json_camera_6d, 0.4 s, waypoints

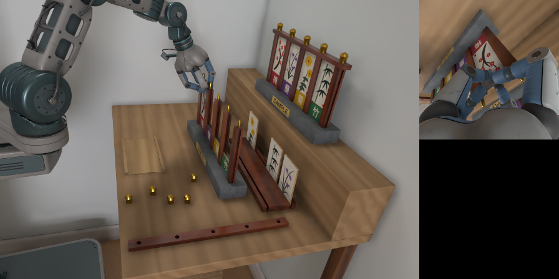R -22 -169 1083, 34 74 58, 90 -43 2, 0, tips 0 0 152, 21 0 125, 0 18 161, -21 0 125. Base. Camera 595, 9 -86 -50
{"arm": {"position": [-0.022, -0.169, 1.083], "rotation": [-0.270, -0.518, 0.811, 0.902, -0.432, 0.024], "gripper": 0.000, "thumb": [0.000, 0.000, 0.152], "index": [0.021, 0.000, 0.125], "middle": [0.000, 0.018, 0.161], "ring": [-0.021, 0.000, 0.125]}, "base": [0.000, 0.000, 0.000]}

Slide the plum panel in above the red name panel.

{"arm": {"position": [-0.022, -0.169, 1.083], "rotation": [-0.276, -0.516, 0.811, 0.904, -0.425, 0.037], "gripper": 0.027, "thumb": [0.000, -0.023, 0.163], "index": [0.021, 0.000, 0.125], "middle": [0.000, 0.024, 0.161], "ring": [-0.021, 0.000, 0.125]}, "base": [0.000, 0.000, 0.000]}
